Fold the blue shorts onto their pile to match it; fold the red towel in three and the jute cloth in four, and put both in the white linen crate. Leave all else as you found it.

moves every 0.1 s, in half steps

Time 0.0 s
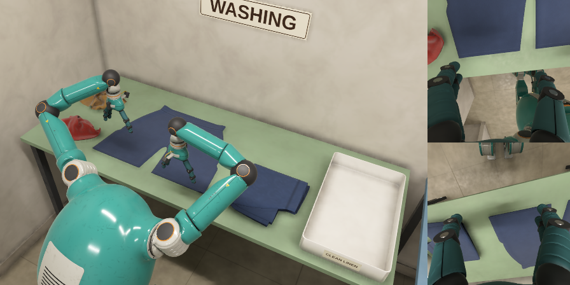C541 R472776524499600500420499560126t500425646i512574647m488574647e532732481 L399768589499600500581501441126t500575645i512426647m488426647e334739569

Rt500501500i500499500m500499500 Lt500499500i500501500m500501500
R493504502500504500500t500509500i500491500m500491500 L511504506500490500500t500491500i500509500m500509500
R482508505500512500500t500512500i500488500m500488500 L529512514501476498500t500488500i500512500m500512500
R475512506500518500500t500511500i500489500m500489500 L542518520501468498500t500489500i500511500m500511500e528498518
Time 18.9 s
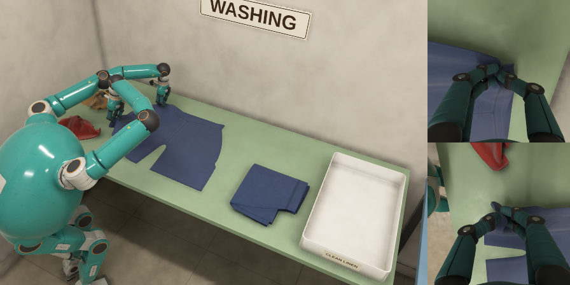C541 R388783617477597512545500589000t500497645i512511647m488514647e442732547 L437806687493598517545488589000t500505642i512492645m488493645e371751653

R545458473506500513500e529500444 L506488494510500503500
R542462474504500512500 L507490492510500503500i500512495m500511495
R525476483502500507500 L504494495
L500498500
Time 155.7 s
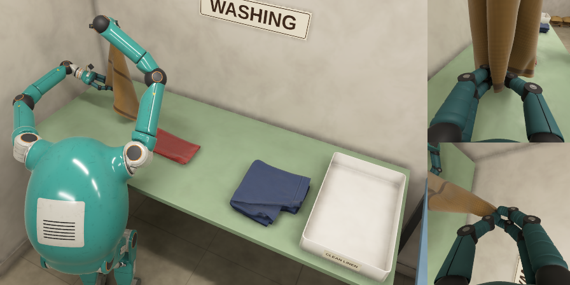C541 R390694669499550586500414550000t500495646i512506647m488500647e444711594 L370776676592536483480504402000t500509647i512495647m488495648e279768620

R511496499500506500500 L459476489519484506500t500481490e436472464
R514498502500506500500 L463474492519484506500
R513498504500506500500 L465474493519484506500
R511498504 L465474493519484506500
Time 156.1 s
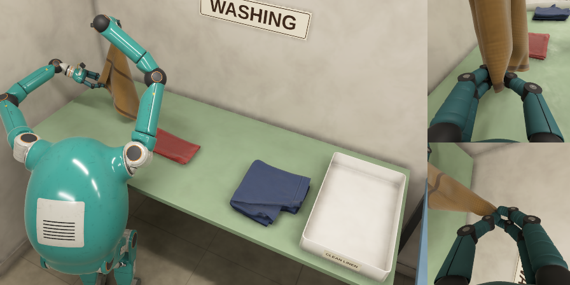C541 R393693669503550586502414550000t500495646i512506647m488500647e444711594 L360771674590543503494519402000t500508647i512495647m488496648e266762612

R510498501500504500500 L466472495521484507500
R512498502500506500500 L467470498520484509500
R511498504500506500500 L470472501518484508500
R511500504 L472472501518484510500
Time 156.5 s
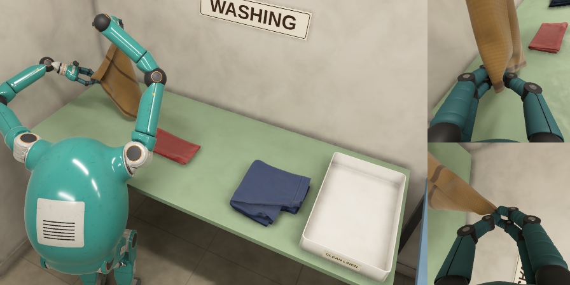C541 R396693670506550586504414550000t500495646i512506647m488500647e444711594 L353765673586547520504534406000t500508647i512495647m488496648e258757605

R511500504500502500500 L473470504517484512500
R511500504 L475468505517484514500
R510500503 L475468505517486514500
R510500503 L475468505516486516500
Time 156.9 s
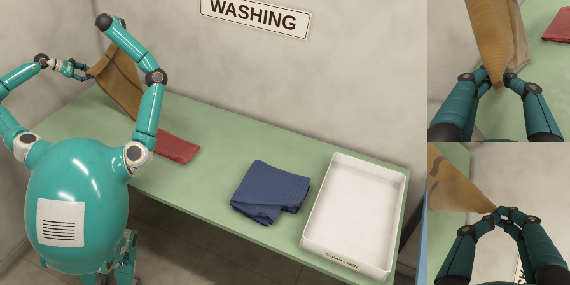C541 R398693670507550586504414550000t500495646i512506647m488500647e445711594 L347758675578551537511546412000t500508647i512495647m488496648e255751600

R510500503 L475468505516484516500
R511500506 L478466503517486514500
R511500506 L477464505517486514500
R509498505 L479464506516486516500
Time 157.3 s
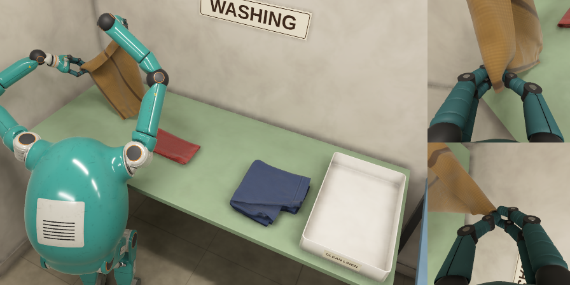C541 R400693671507550586504414550000t500496646i512505647m488500647e447712594 L341751676567554551515558420000t500508646i512495647m488496648e254746596

R509498505 L481462506516484516500
R509500505 L481462506517484514500
R509500505 L481462506517486514500
R506500506 L481460506513486517500
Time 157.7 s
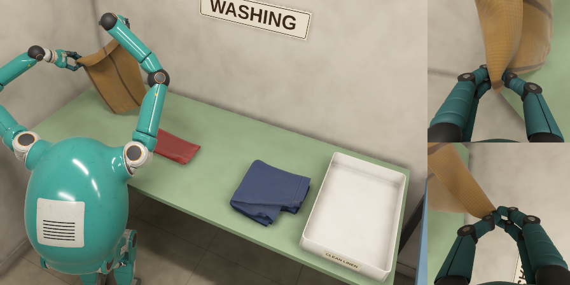C541 R402693673507550586504414550000t500496646i512505647m488500647e448712594 L337742678554553565516569430000t500508646i512495647m488496648e254742595

R506502506 L483458507513486519500e515472501
R506504506 L485456508512486521500
R508504507 L485456508510488522500
R506506506 L484454510508488521500
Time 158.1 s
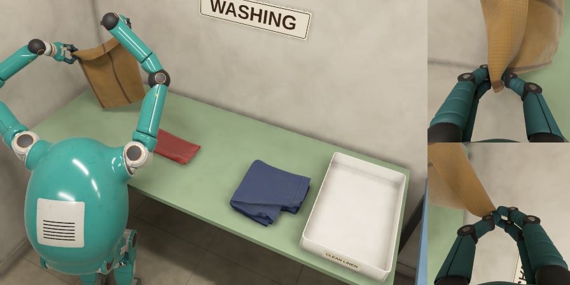C541 R404693674507550586504414550000t500496646i512505647m488500647e448713594 L332733680539555574511577437000t500508646i512495647m488496648e258737596

R506508506 L482452509510488522500
R504508508 L485450508510486522500
R504508508 L485450508510486522500
R506510506 L487450508510488522500
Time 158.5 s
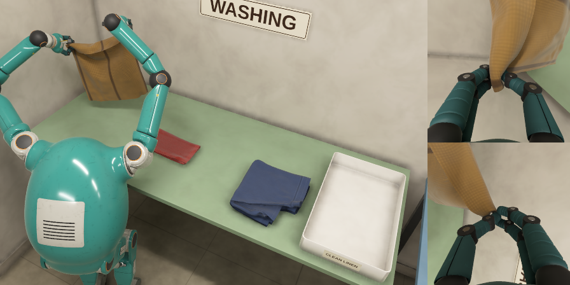C541 R405695676507550586504414550000t500496646i512505647m488500647e449714595 L328722682522555581504582443000t500508646i512495647m488496648e265731599

R506510506 L487452506508488520500
R503506505 L492468504506492513500
hold
hold
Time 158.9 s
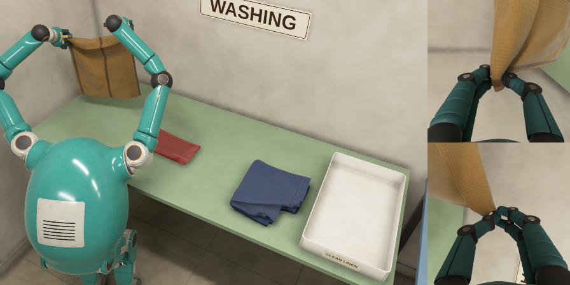C541 R406697677507550586504414550000t500496646i512505647m488500647e450715596 L326715683512553584499585447000t500508646i512495647m488496648e269727600

hold
hold
hold
hold
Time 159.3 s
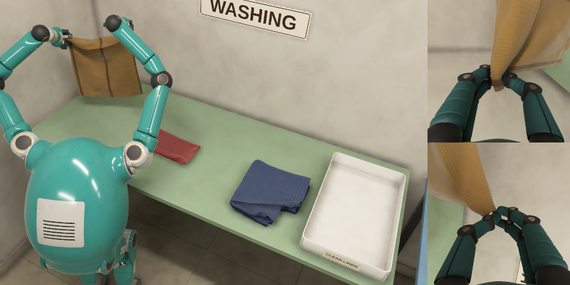C541 R406697677507550586504414550000t500496646i512505647m488500647e450715596 L326715683512553584499585447000t500508646i512495647m488496648e269727600

hold
hold
hold
hold
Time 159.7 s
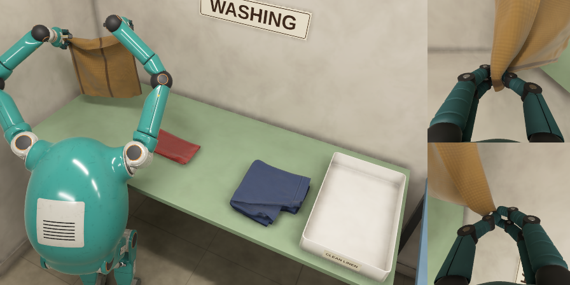C541 R406697677507550586504414550000t500496646i512505647m488500647e450715596 L326715683512553584499585447000t500508646i512495647m488496648e269727600

hold
hold
hold
hold
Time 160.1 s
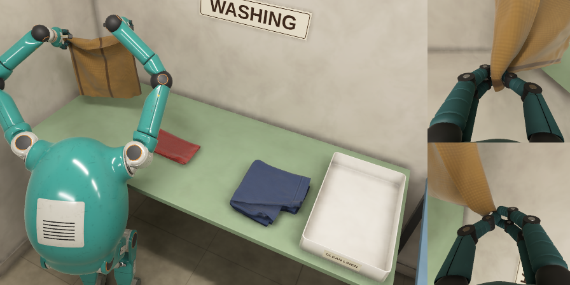C541 R405697677507550586504414550000t500496646i512505647m488500647e450715596 L326715683512553584499585447000t500508646i512495647m488496648e269727600

hold
hold
hold
hold
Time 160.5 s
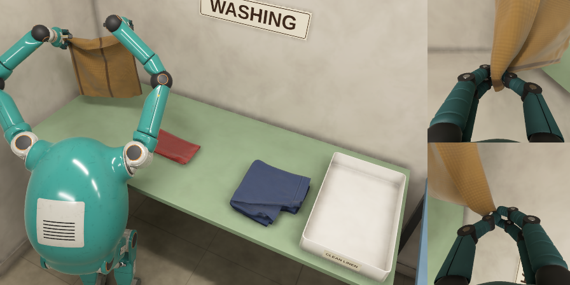C541 R405697677507550586504414550000t500496646i512505647m488500647e450715596 L326715683512553584499585447000t500508646i512495647m488496648e269727600

hold
hold
hold
hold
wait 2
